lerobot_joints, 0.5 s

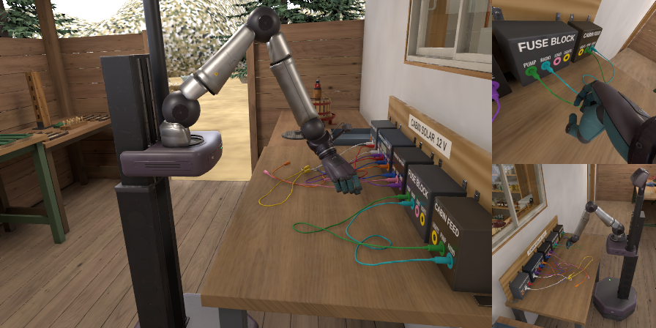R joints -16 49 -4 107 87 -31 -7, 584 20 866, 32 13 -94, 40 -92 0, 7, tips 17 31 106, 18 63 107, 6 43 74, -10 41 65, -22 40 59. Torso joints 726. Base. Camera 429 -1015 1309, -16 93 -32, 99 15 -5
{"j1.pos": -15.7, "j2.pos": 48.6, "j3.pos": -3.8, "j4.pos": 106.8, "j5.pos": 87.4, "j6.pos": -30.6, "j7.pos": -7.3, "grip.pos": 8, "thumb_x.pos": 16.8, "thumb_y.pos": 30.8, "thumb_z.pos": 105.9, "index_x.pos": 17.9, "index_y.pos": 63.2, "index_z.pos": 107.3, "middle_x.pos": 6.4, "middle_y.pos": 43.0, "middle_z.pos": 73.6, "ring_x.pos": -9.9, "ring_y.pos": 40.8, "ring_z.pos": 65.1, "little_x.pos": -21.9, "little_y.pos": 39.8, "little_z.pos": 58.8, "t1.pos": 726.1, "forward.pos": 0.0, "left.pos": 0.0, "turn_left.pos": 0.0}

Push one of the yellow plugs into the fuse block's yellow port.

{"j1.pos": -30.3, "j2.pos": 47.3, "j3.pos": 4.0, "j4.pos": 112.6, "j5.pos": 83.2, "j6.pos": -37.7, "j7.pos": -0.3, "grip.pos": 8, "thumb_x.pos": 16.9, "thumb_y.pos": 30.7, "thumb_z.pos": 105.9, "index_x.pos": 17.9, "index_y.pos": 63.1, "index_z.pos": 107.2, "middle_x.pos": 6.3, "middle_y.pos": 43.3, "middle_z.pos": 73.5, "ring_x.pos": -9.9, "ring_y.pos": 40.8, "ring_z.pos": 65.8, "little_x.pos": -20.9, "little_y.pos": 38.8, "little_z.pos": 59.7, "t1.pos": 726.1, "forward.pos": 0.1, "left.pos": 0.0, "turn_left.pos": 0.0}
